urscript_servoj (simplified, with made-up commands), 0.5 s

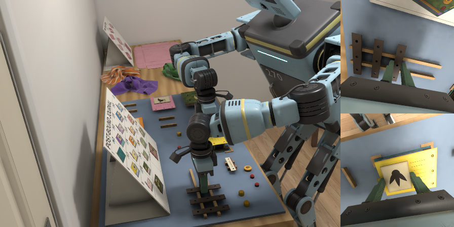R joints 112 18 -88 103 83 -91 102, 450 -25 55, 0 0 -100, 30 95 0, 67. L joints 121 31 -105 68 -84 77 19, 630 245 32, 0 1 -100, -30 -95 -1, 19. Torso joints 374. Base. Camera 1072 1084 763, -35 -83 -44, -90 43 -9
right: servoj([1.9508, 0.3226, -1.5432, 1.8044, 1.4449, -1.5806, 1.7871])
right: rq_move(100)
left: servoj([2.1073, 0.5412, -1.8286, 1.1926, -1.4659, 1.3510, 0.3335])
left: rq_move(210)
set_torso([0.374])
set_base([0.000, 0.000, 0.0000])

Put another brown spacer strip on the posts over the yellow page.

right: servoj([1.9344, 0.3224, -1.5537, 1.7996, 1.4269, -1.5680, 1.7838])
right: rq_move(121)
left: rq_move(231)
set_base([0.000, 0.000, -0.0001])
